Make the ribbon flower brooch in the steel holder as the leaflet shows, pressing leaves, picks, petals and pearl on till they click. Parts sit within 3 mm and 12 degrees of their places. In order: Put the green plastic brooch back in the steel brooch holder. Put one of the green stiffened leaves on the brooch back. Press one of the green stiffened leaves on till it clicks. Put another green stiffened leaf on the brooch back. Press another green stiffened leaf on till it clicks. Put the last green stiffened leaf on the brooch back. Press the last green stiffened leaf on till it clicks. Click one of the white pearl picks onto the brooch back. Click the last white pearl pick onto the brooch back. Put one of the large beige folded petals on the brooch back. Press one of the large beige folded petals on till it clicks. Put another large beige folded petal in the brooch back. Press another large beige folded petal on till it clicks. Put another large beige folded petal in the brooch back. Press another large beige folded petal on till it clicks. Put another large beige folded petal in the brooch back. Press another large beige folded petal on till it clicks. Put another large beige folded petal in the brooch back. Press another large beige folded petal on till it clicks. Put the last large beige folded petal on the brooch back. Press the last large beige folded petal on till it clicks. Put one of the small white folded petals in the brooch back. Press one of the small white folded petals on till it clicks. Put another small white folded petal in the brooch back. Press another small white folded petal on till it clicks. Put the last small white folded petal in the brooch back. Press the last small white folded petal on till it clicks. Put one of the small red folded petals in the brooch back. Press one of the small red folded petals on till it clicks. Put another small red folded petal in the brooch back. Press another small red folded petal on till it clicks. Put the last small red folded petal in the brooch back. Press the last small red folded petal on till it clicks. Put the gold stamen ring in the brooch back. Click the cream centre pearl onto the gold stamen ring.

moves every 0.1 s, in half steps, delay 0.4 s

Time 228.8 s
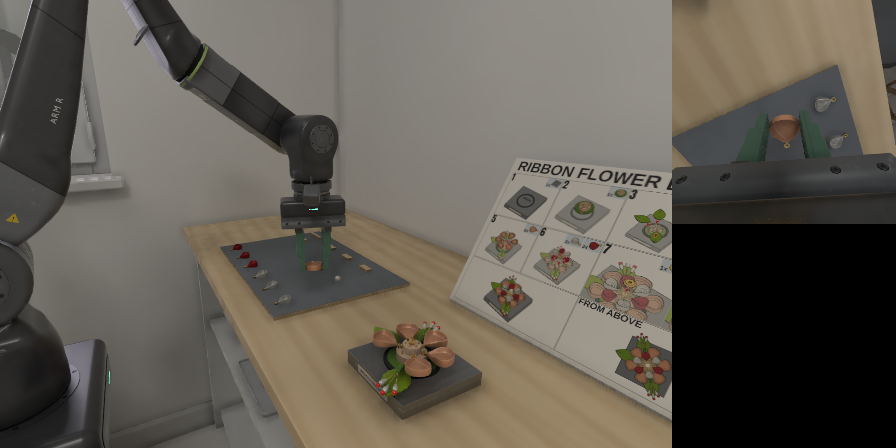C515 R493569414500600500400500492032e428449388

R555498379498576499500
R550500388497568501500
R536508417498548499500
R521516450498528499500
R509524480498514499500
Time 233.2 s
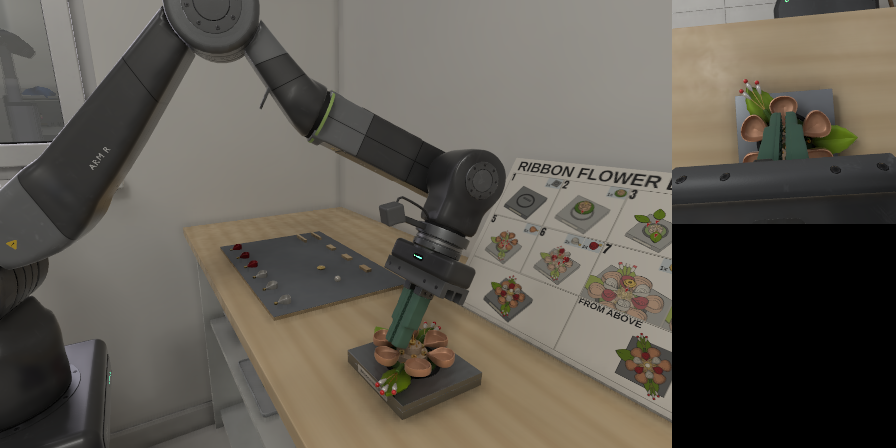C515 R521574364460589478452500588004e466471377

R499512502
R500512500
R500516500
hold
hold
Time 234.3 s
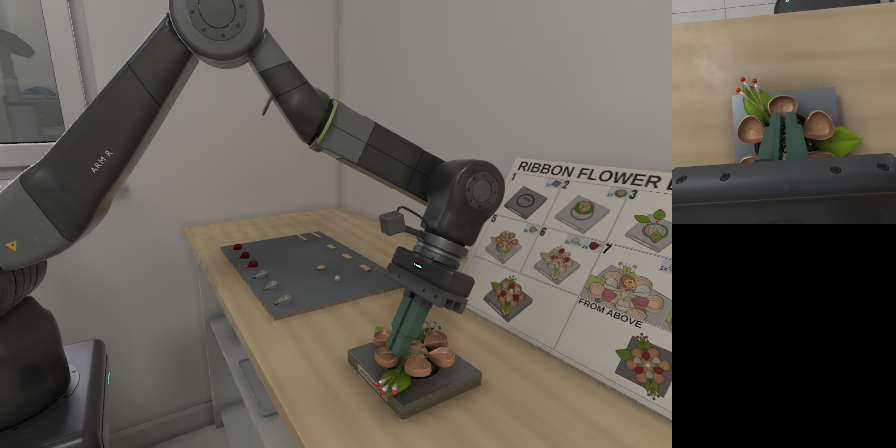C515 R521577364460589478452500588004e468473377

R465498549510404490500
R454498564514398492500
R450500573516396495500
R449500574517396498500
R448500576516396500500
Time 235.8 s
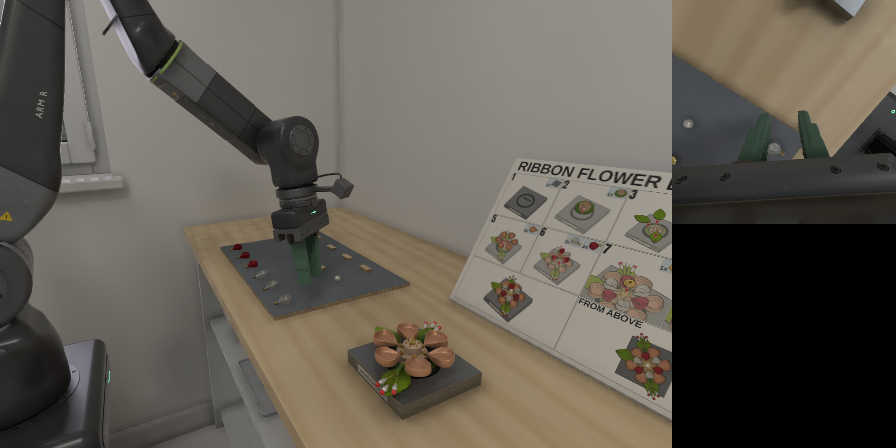C515 R489569408512599496469500405030e422446385

R495534504501486503500
R497518501
R498504499500500500500
hold
hold
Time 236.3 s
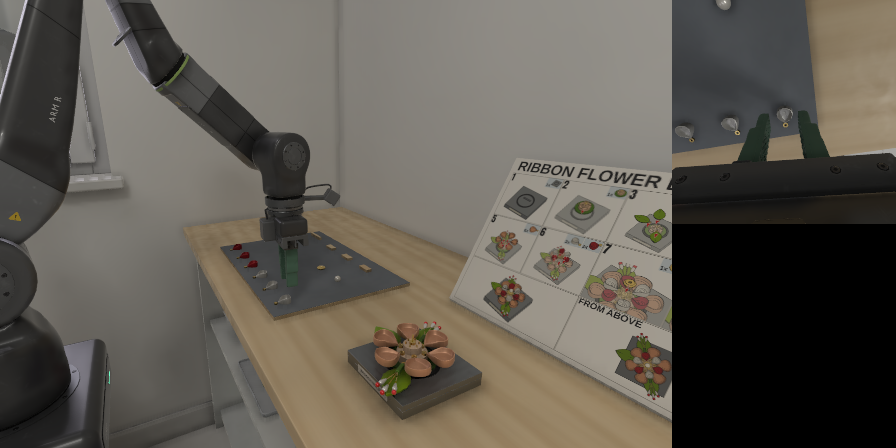C515 R479577419500600500540500408030e424449391

hold
hold
R499500497
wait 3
R499512497500506500500
R498524496500512500500
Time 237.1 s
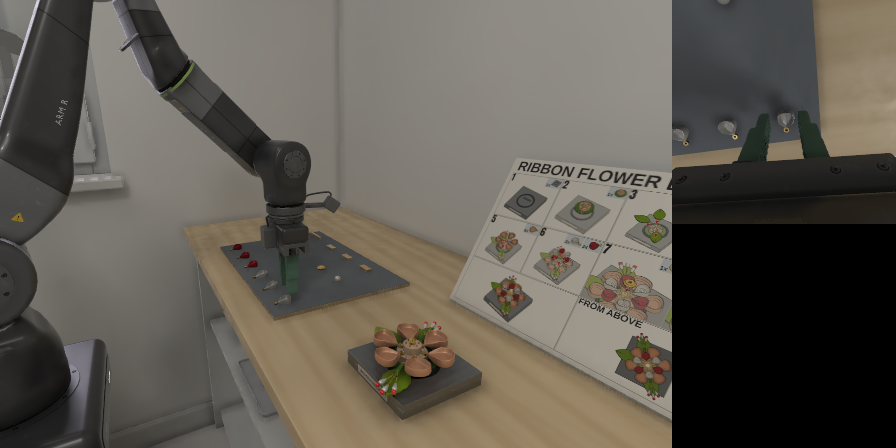C515 R479579419500600500541500409030e426449393

R499524497
R498516499
R498510499
hold
hold
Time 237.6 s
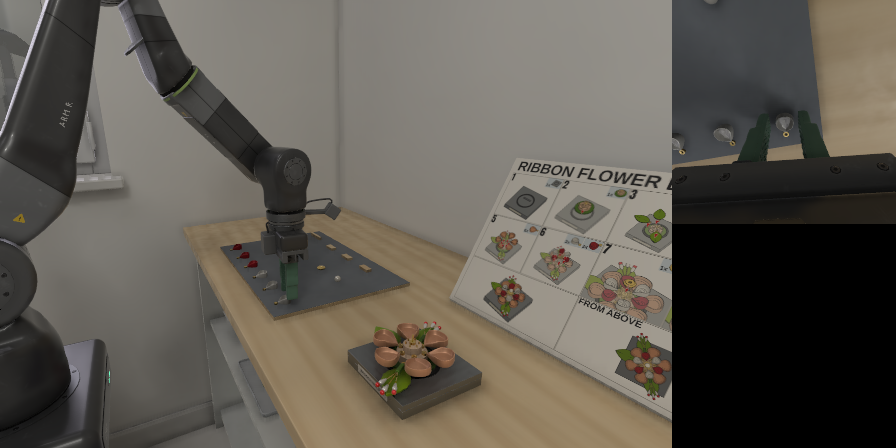C515 R479583419500600500536500407030e427451394

R499500497500500500497
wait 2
R498498499
hold
R498498499500500500497
hold
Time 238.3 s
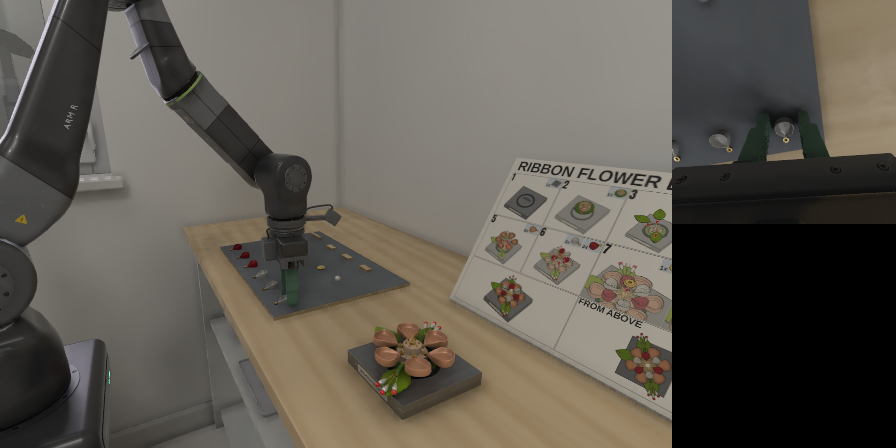C515 R479585419500600500536500407030e429452396

R498500499501500498497
hold
R498498499500500500497
hold
hold
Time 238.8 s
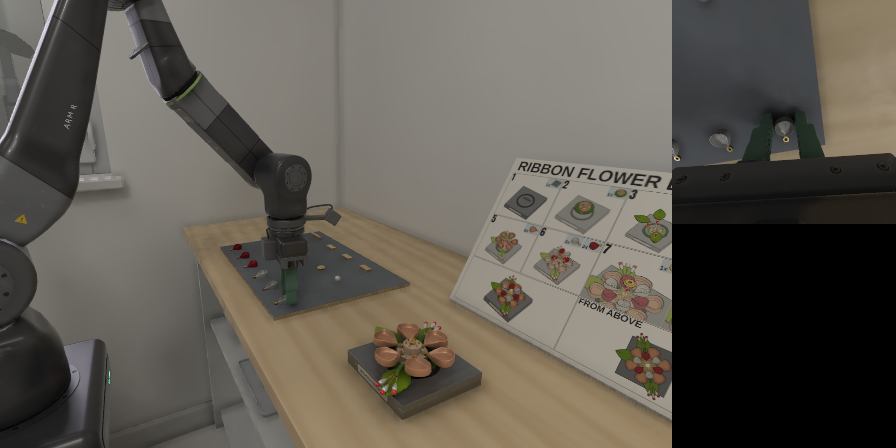C515 R479585419500600500536500407021e429452396

hold
R498492499
R498484499
R498476499
R500470500
R498478499
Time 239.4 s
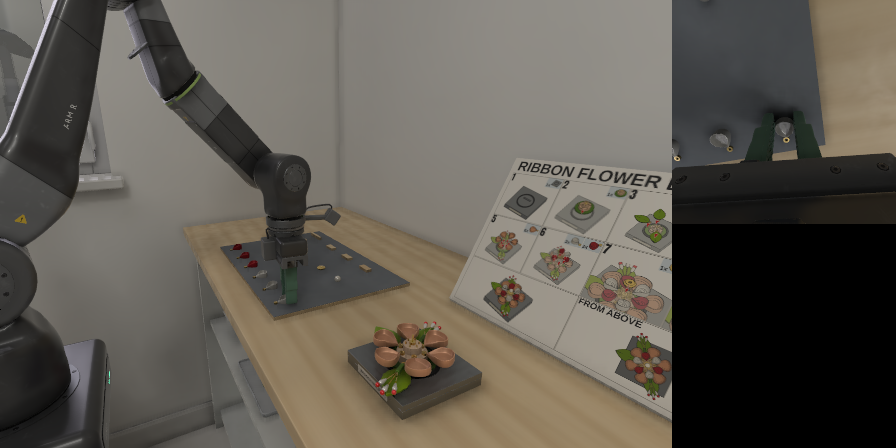C515 R479585419500600500536500407020e429452395

hold
hold
hold
R512476486500502500500
R530454471500504500500
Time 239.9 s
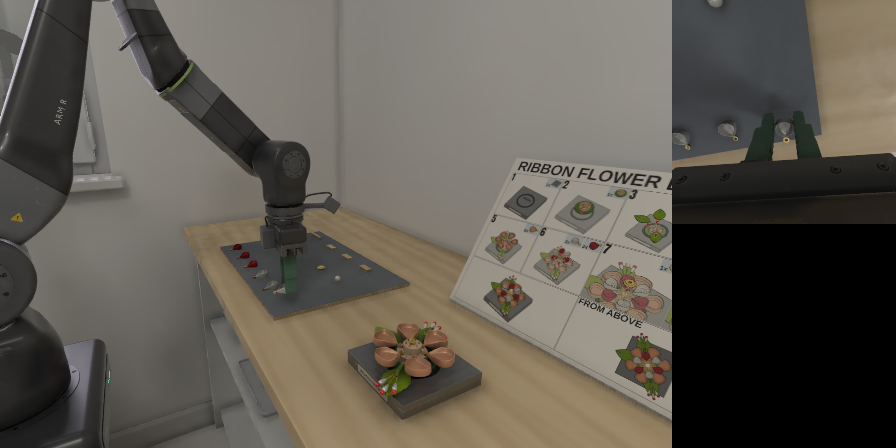C515 R479579419500600500536500407020e425449393

R555450448500508500500
R575460430500512500500
R588476419500516500500
R590490415500520500500
R591498416500522500500
R591500416498524499500
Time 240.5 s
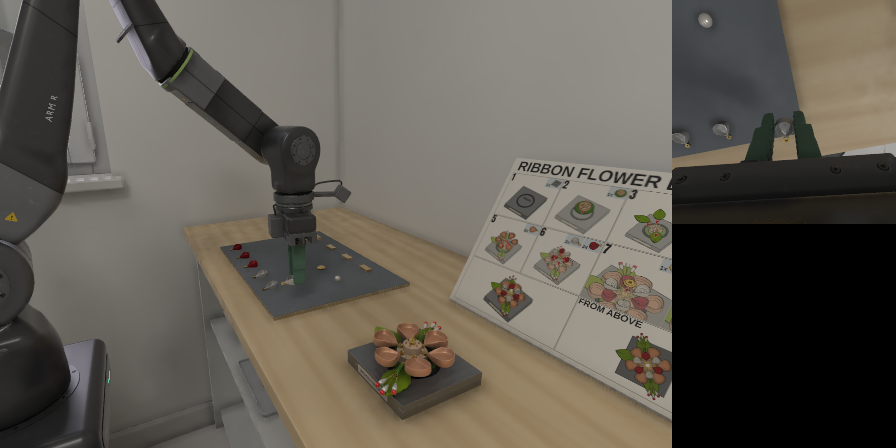C515 R486572413500600500533500406020e425448387

R590500415498524499500
R590500415498522499500
R589500417498520499500
R584500421499516497500
R565504438499510497500
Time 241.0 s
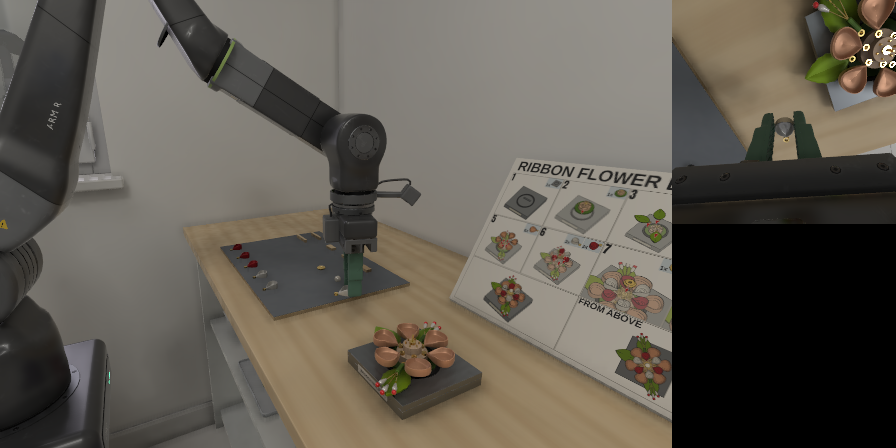C515 R511569391499600501514501401020e439452380

R544508458498506499500
R521516480
R506520494
R497514501
hold
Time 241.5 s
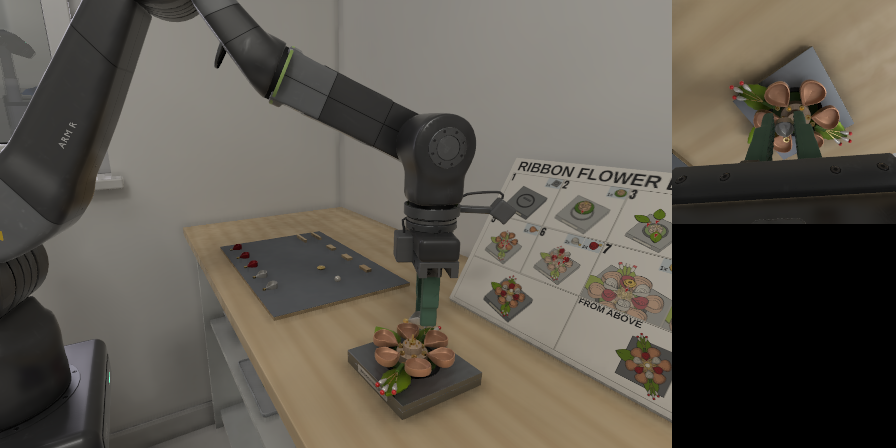C515 R533569369500600501498501400020e455461372

hold
hold
hold
hold
R496498502
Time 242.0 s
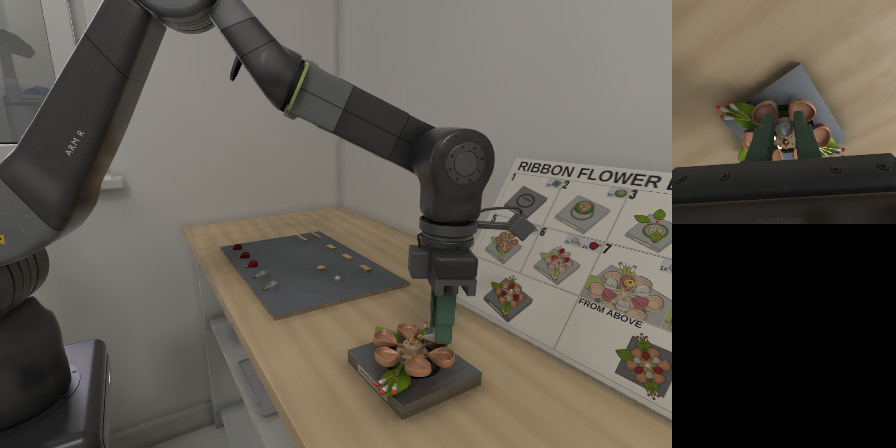C515 R536573367500600500497500400020e459464371

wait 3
R500500500
R500504500
R498506499
hold
R497502501
R497504501
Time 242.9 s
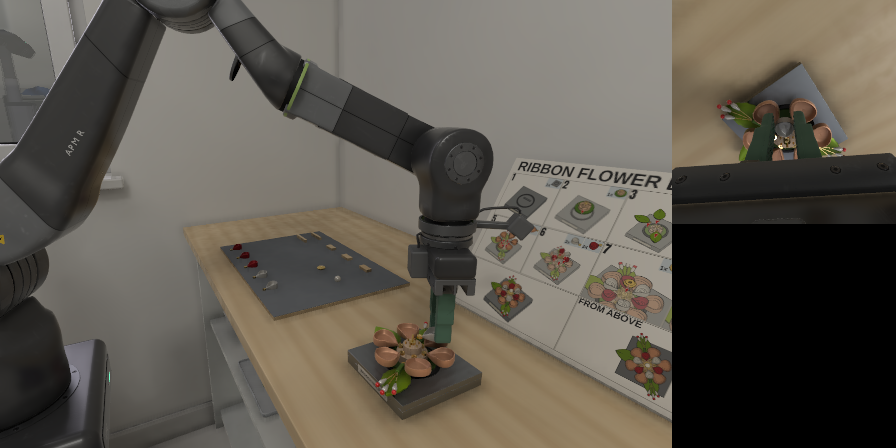C515 R536573367500600500497500400020e459464372

hold
hold
hold
R497498501500502500504
hold
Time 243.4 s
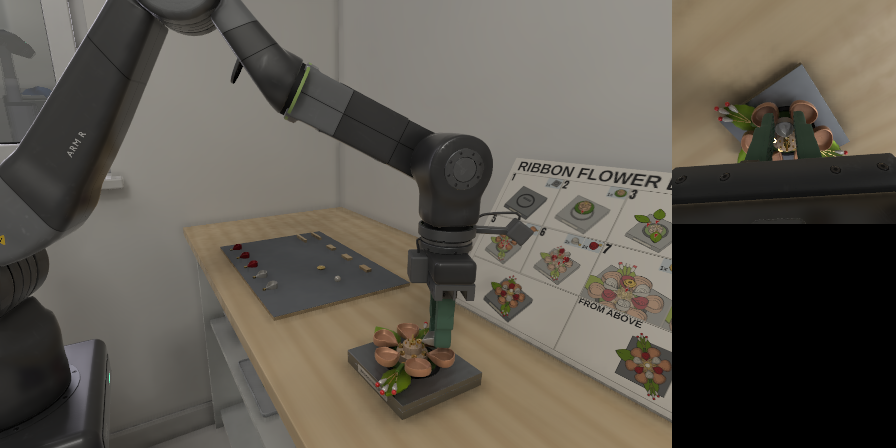C515 R536575367500600500497500400020e459464372

R500492500
R500482500
R493480501501476498500
R484488500501434498500
R479498500500406500486
R478500502500398500500
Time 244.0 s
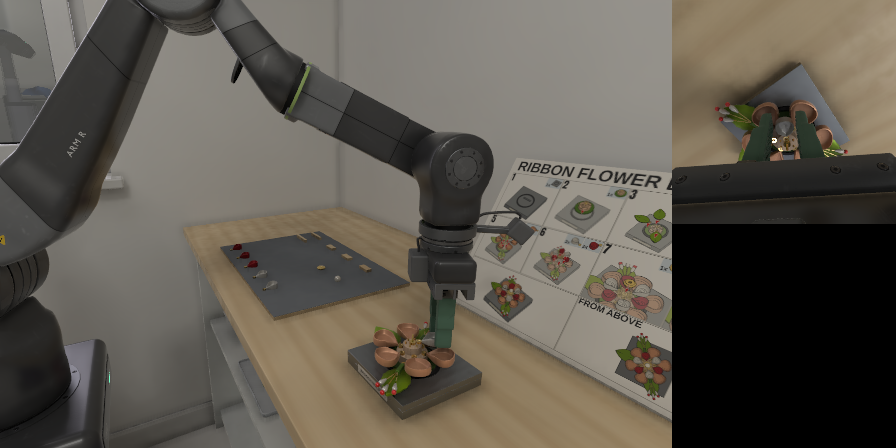C515 R536574367500600500496500400024e459464372

R478498502500396500500
R478498502500396500500
R478500502500396500500
R478500502500396500500
R482504499498420499500
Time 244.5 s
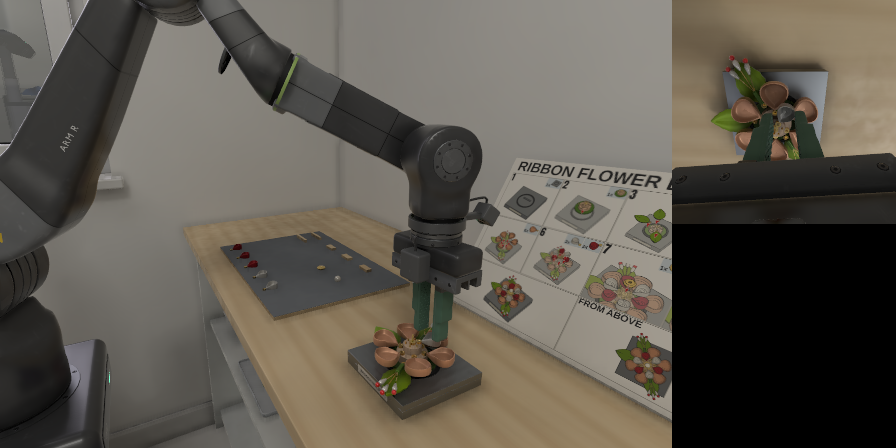C515 R533572367500600501562500422012e456461371

R491510500498460499500
R497514501
R499512502
R497510501
R497514501
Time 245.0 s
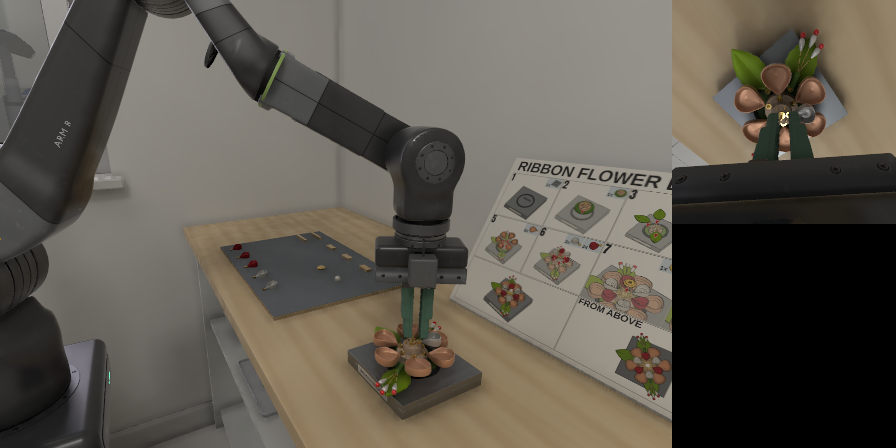C515 R528573367500600500600500495010e453459371

R497516501
hold
hold
R497490501501502503520
R493470505
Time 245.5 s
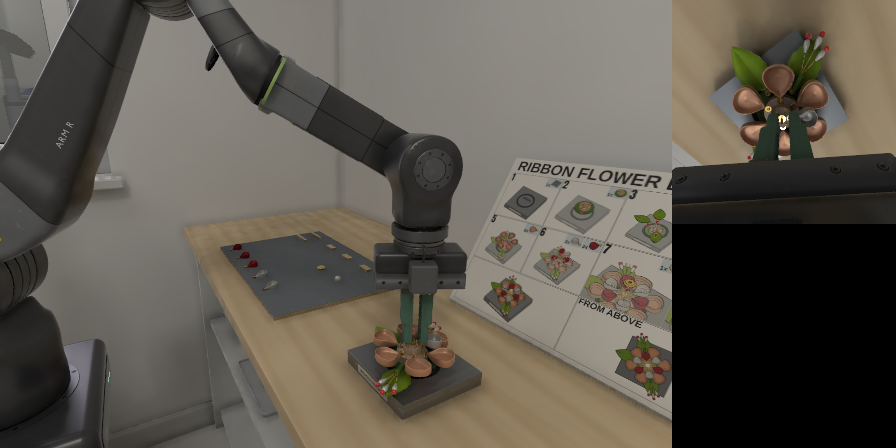C515 R528575367501600500600499497010e454460372

R480466523500506500500
R460476546500514500500
R438488573500524500500
R420496592500532500500
R412498602500540500500
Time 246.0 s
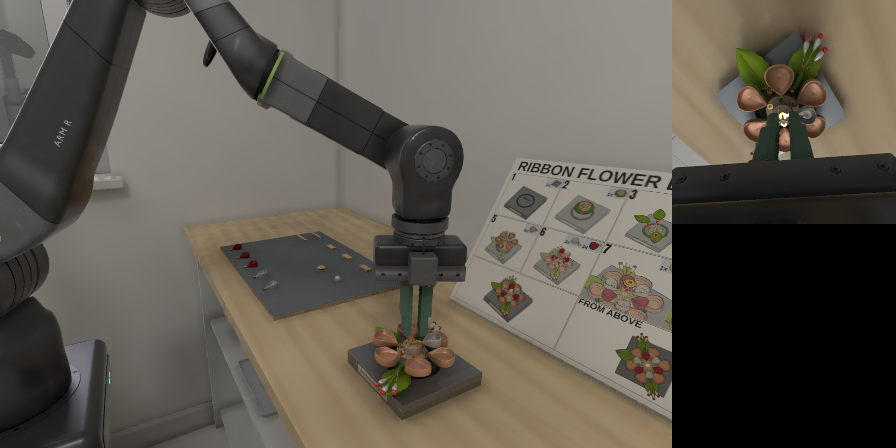C515 R527571368500600500600500496018e452459371

R411498604502546501500
R413498605502548501500
R413498605502550501500
R411500604502550501500
R411500604502548501500
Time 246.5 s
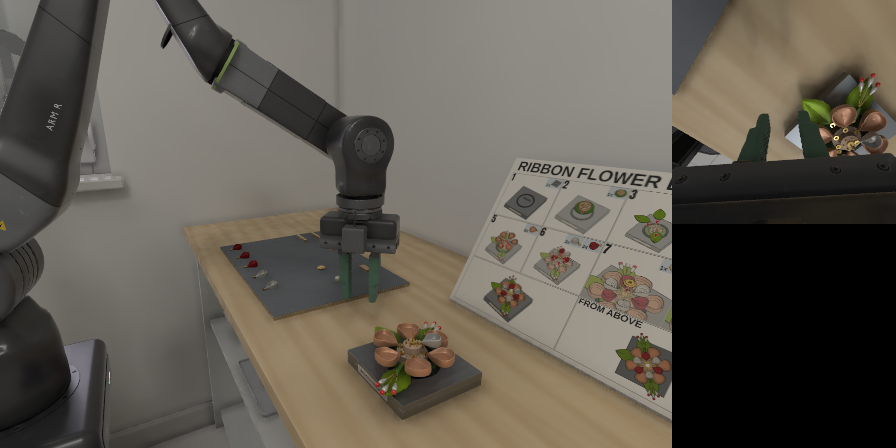C515 R508569391500600500595500468030e439452379

R411500604502544501500
R415500601502538501500
R429516584501528503500
R448534563501520503500
R474542534502510501500
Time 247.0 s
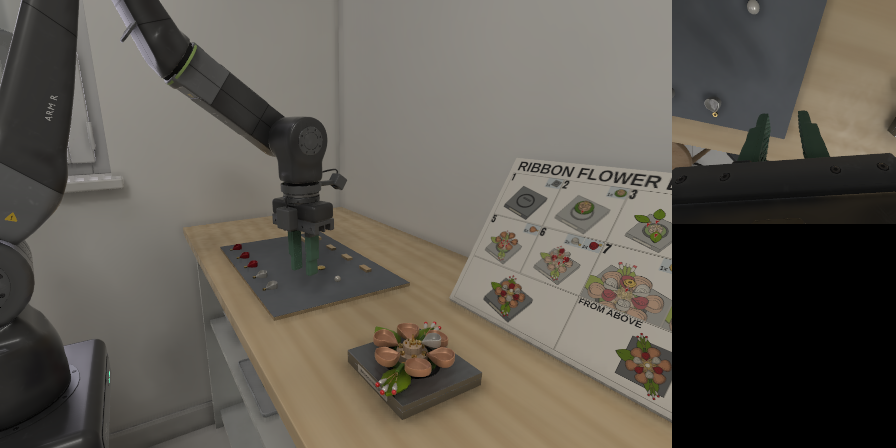C515 R487569416501600500573500432030e425448388

R490536510
R497520501
hold
hold
hold
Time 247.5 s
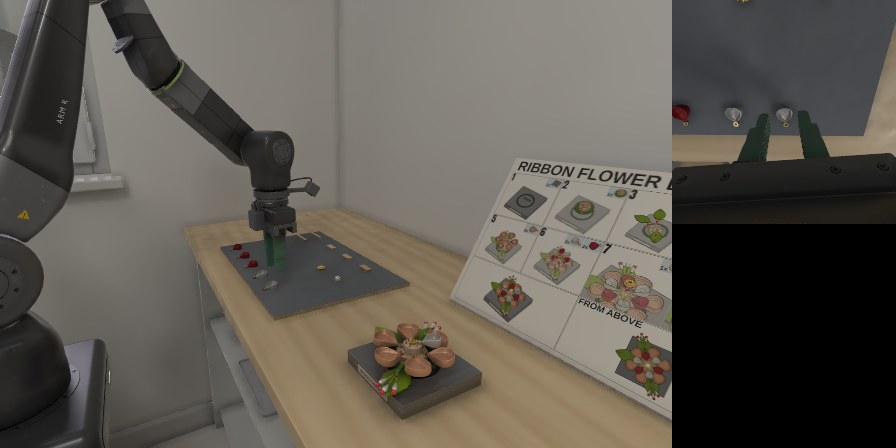C515 R471577436500600500555500417030e420449398

hold
hold
R500500496
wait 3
R498516499500498500500
R498532499500494500500
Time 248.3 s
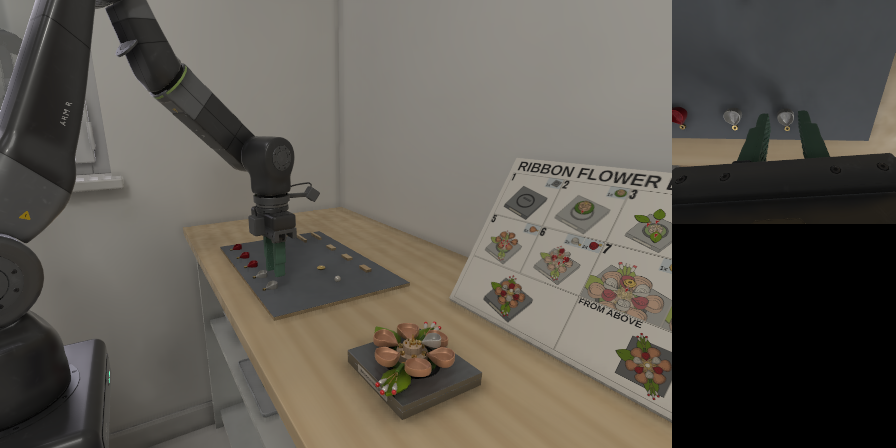C515 R470578436500600500556500417030e421450399

R498530499
R498518499
R498508499
R499502497
R499500497
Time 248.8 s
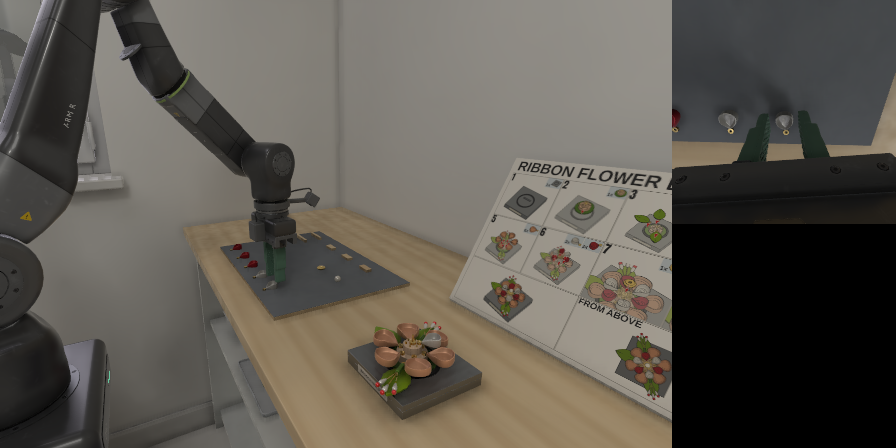C515 R470582436500600500557500418030e422452401

R499500497500500500497
hold
hold
R498498499500500500497
hold
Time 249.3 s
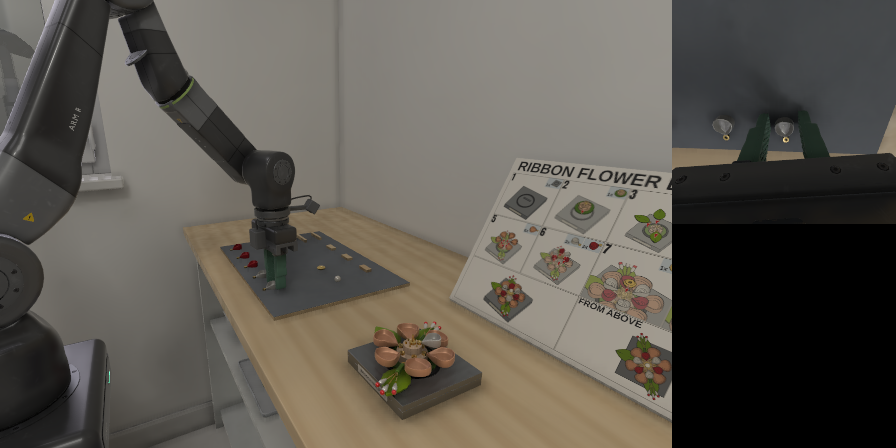C515 R470585436500600500558500418030e424453403

R500498500500500500497
hold
R499500497500500500497
hold
hold
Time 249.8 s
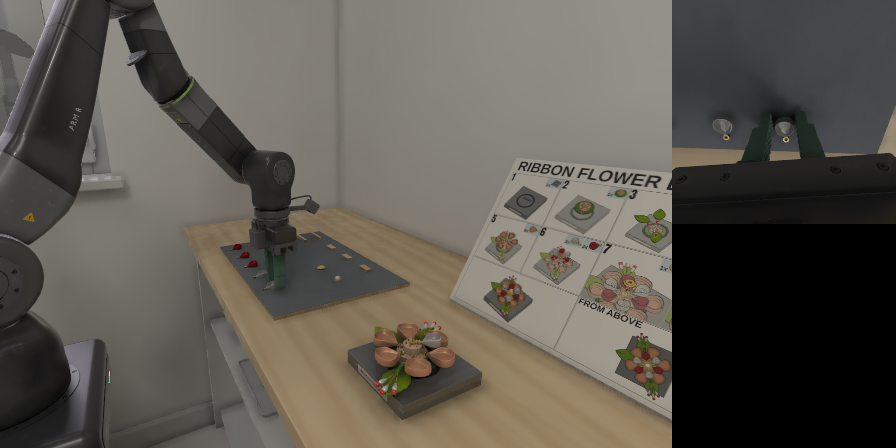C515 R470585436500600500558500418021e424453403

R498498499
R498492499
R498484499
R501474498
R501470498
R498480499
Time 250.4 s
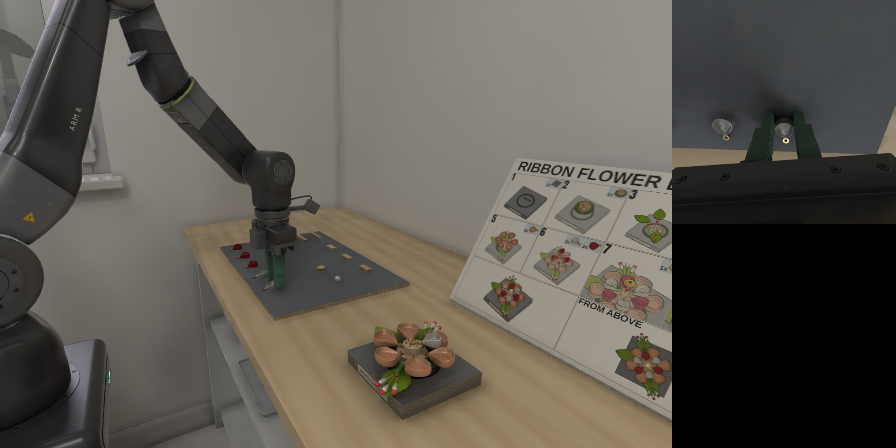C515 R470585436500600500558500418020e424453403

R498492499
hold
hold
R512476484501490498500
R528452467501478498500
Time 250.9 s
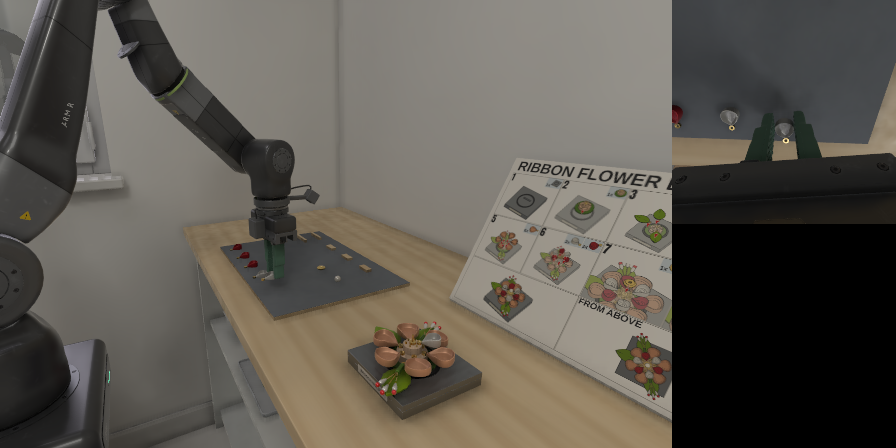C515 R470579436500600500558500418020e421451400

R550448441500462500500
R568460417500446500500
R579478405500436500500
R583492402500432500500
R583500402498432499500
R583500402498432499500
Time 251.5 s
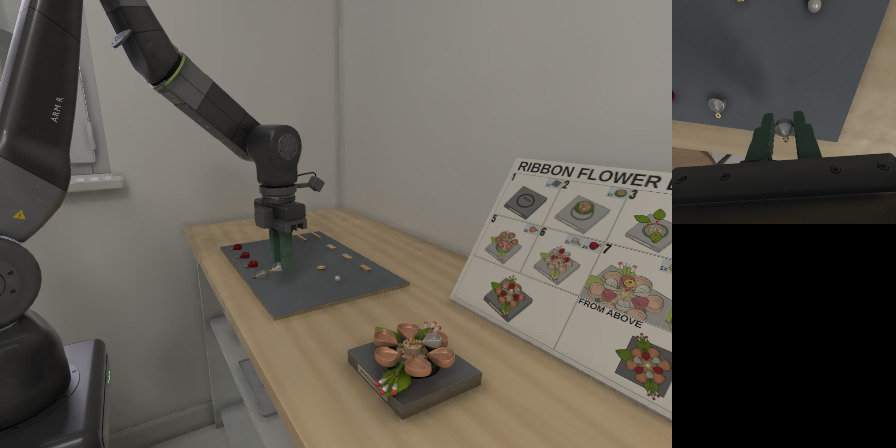C515 R475573431500600501567500426020e421448393

R581500401498430499500
R584500401499430497500
R583500402499432497500
R578500407498436499500
R561504424498450499500
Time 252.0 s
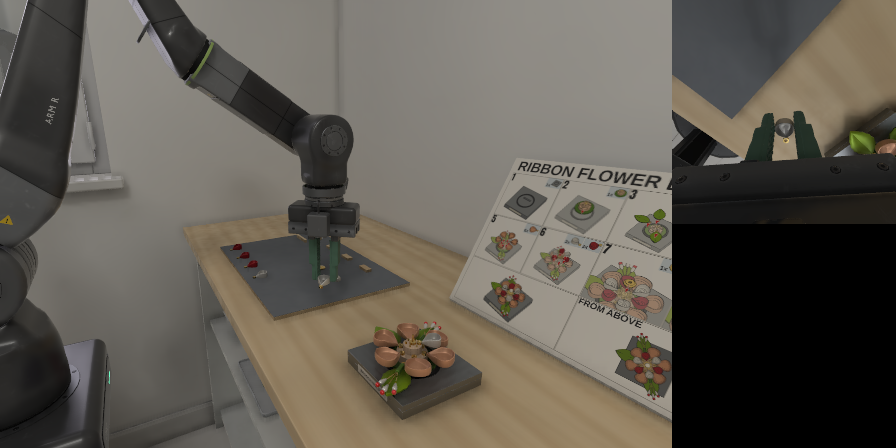C515 R499569403499600501599501484020e432449384

R543508449498466499500
R521516475498484499500
R507522492
R498516499
R497504501501500498500
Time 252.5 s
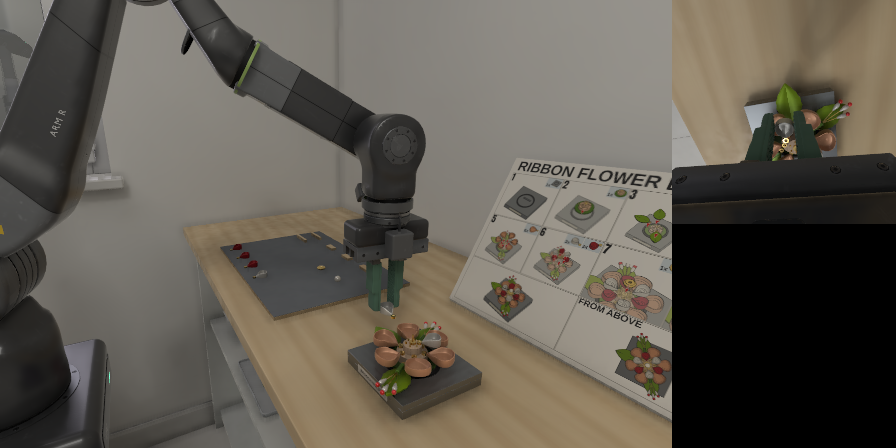C515 R520569378499600500591501541020e446455376

hold
hold
hold
hold
R497498501
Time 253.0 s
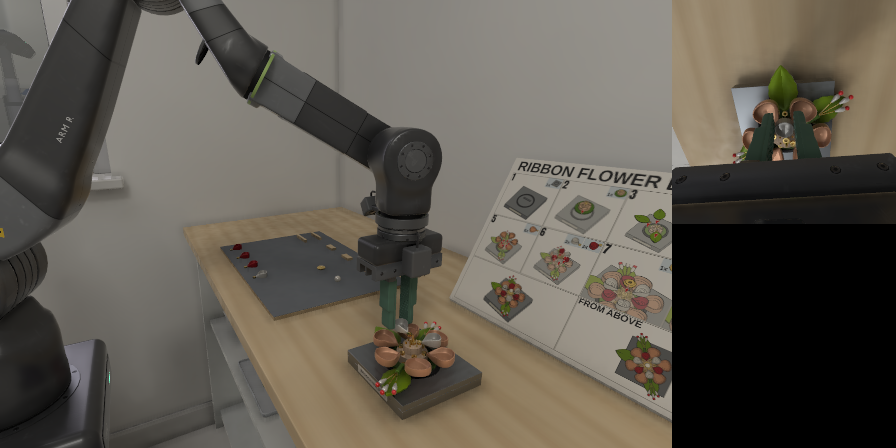C515 R523573375499600500588500548020e450457375

R496498502
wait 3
R498502499500496500500
R497506498
R496506500500498500500
R497504501
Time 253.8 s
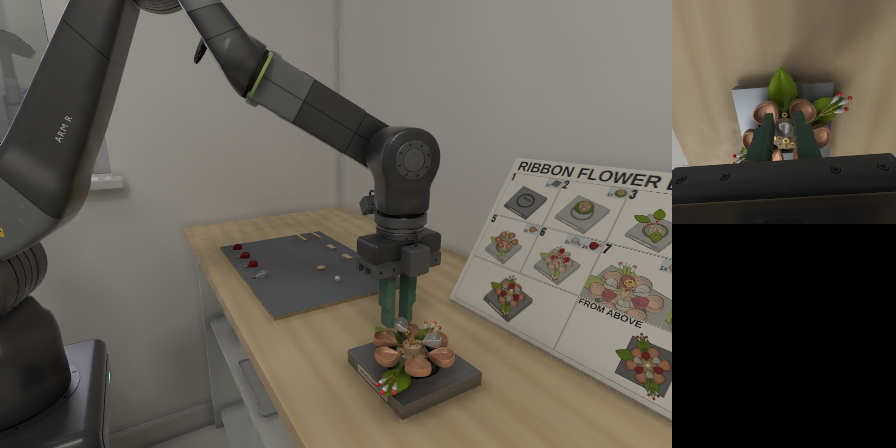C515 R523573376500600500588500548020e450457375

R497504501
R498504499
hold
hold
R499500502500500500504
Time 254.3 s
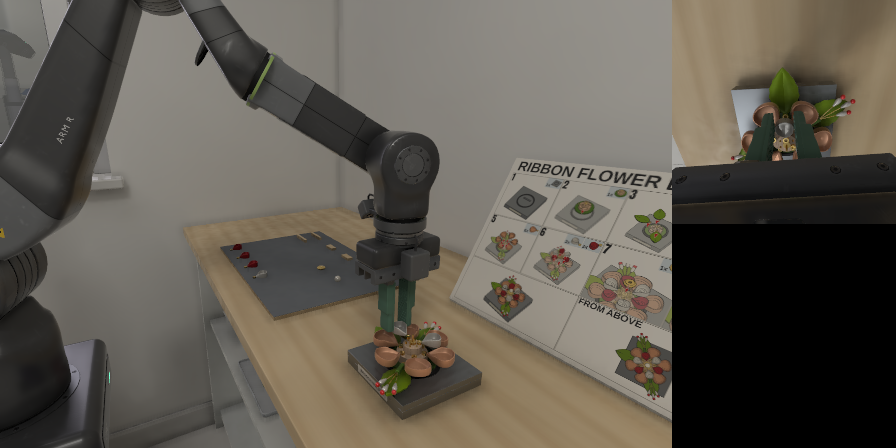C515 R523574375500600500587500550020e450458375

hold
R497496501
R498486499
R498478499500506500500
R502484492500542500500
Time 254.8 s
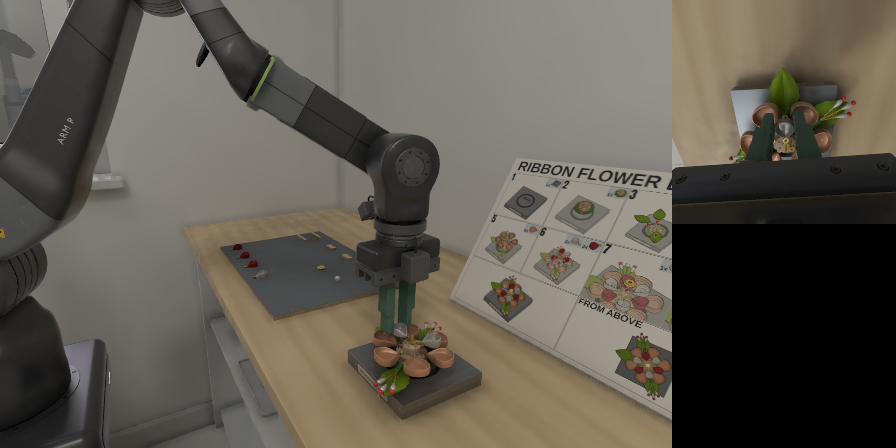C515 R523575375499600500587500550022e451458375

R506494485500582500486
R508500482500602500500
R507500483500604500500
R507498483500604500500
R507498483500604500500
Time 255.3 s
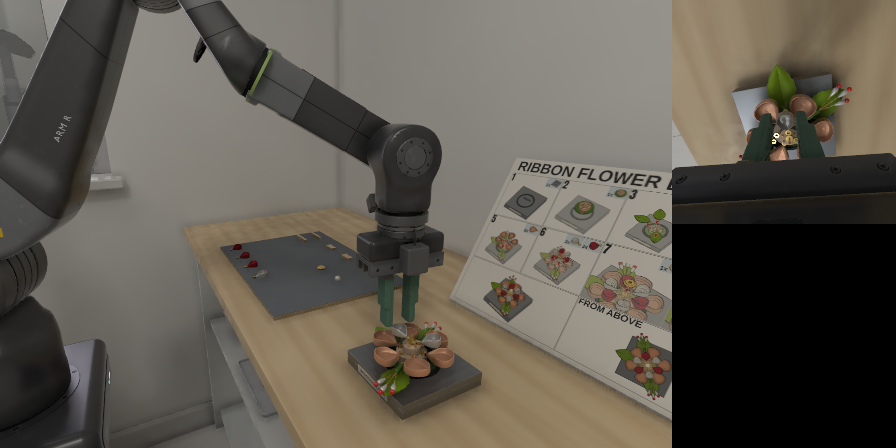C515 R523572374499600500595500530024e449457374

R508500482500604500500
R507502483500596500500
R503508490499560502500
R499512497
R497514501
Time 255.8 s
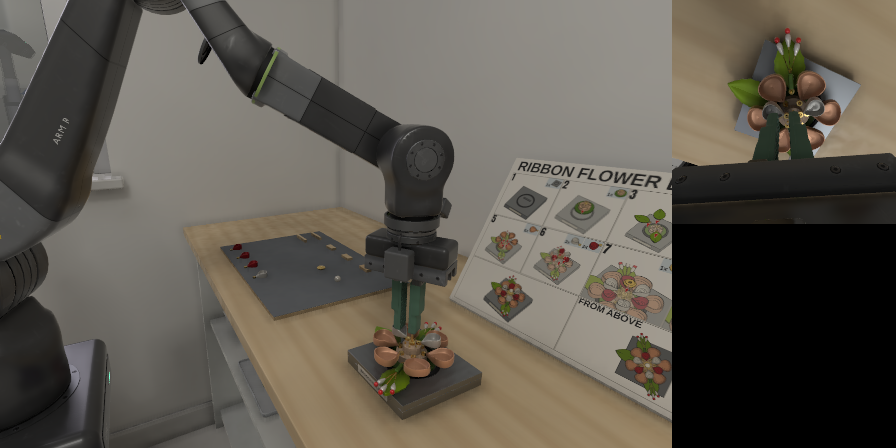C515 R526572370500600501578501437010e451458372

R497510501
R497512501
R497516501
R498514499498500499500
R498514499
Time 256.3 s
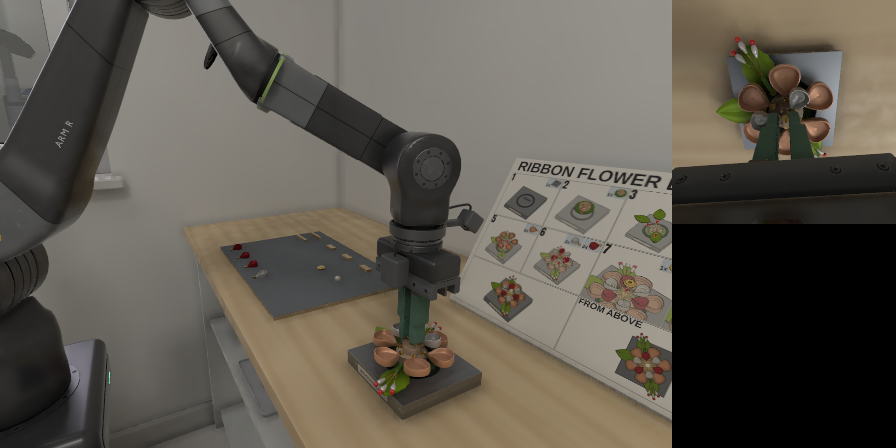C515 R527574368500600501550501413010e453459372

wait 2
R497490501500500500520
R495470504
R481466521
R460476546498500499500
R440488577
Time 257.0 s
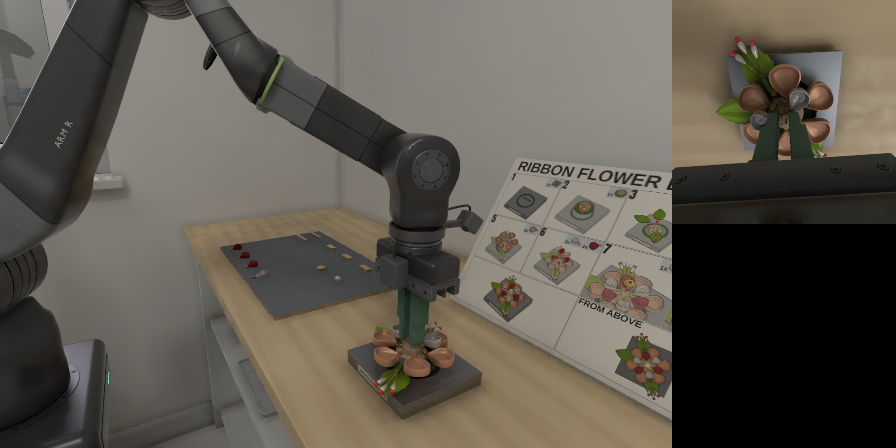C515 R527575368500600501550501413010e454460372

R424496597500502500500
R416498607
R414498607500504500500
R415498608
R415500608502504501500
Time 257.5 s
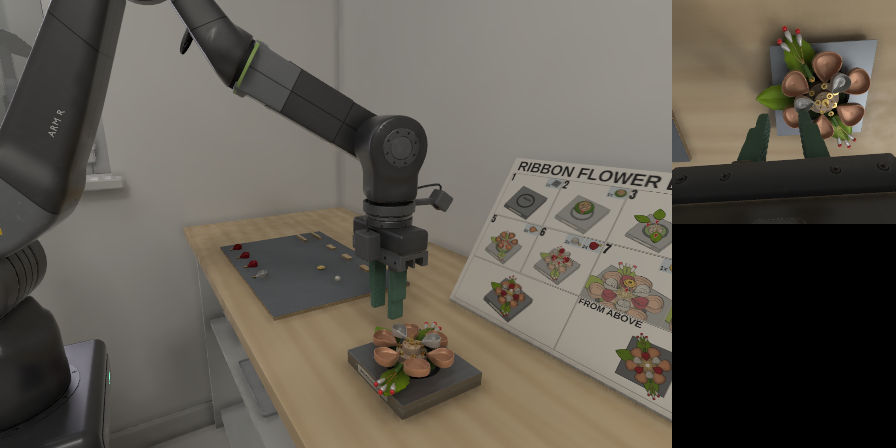C515 R517569380500600500549500413030e445455375

R414500607502506501500
R415498606
R416498607502504501500
R415500608502504501500
R415500608
